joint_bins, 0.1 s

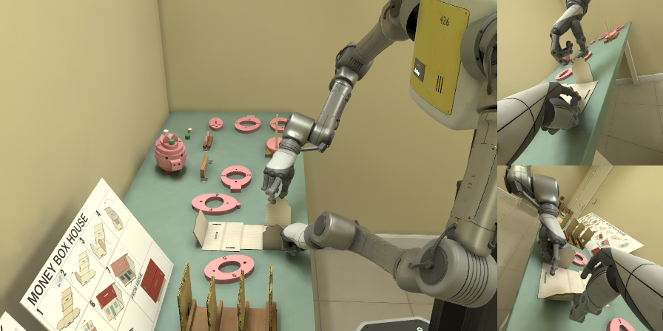R joints 6 57 -59 116 15 -17 22, 431 -189 840, 17 21 -96, 59 76 27, 19, tips 16 28 120, 17 79 123, 7 47 80, -11 43 71. L joints 22 31 -82 97 -3 -27 45, 400 -36 757, 2 -21 -98, -55 82 -19, 0, tips 27 -85 102, 30 -117 132, 6 -44 69, -11 -40 63. Torso joints 871. Base. Camera 632 1018 1606, -9 -88 -47, -99 11 -2

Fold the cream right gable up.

130 123 127 128 127 123 128 38 128 128 128 128 128 128 128 128 128 128 128 128 128 128 128 128 128 128 128 0 128 128 128 128 128 128 128 128 128 128 128 128 128 128 128 128
